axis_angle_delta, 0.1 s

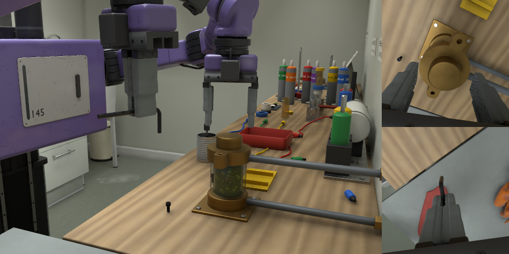R 538 -222 239, 1 2 -100, 96 -29 1, 4. L 543 48 175, 0 0 -100, 93 36 0, 70. Base. Camera 833 -613 323, -48 85 -22, 87 50 0

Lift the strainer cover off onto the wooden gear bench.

right position: 0.0 0.0 0.0; gripper: 0.0
left position: 0.1 0.2 -0.1; rotation: 0.88 -0.47 0.11 0.2
base: 0.0 0.0 0.0
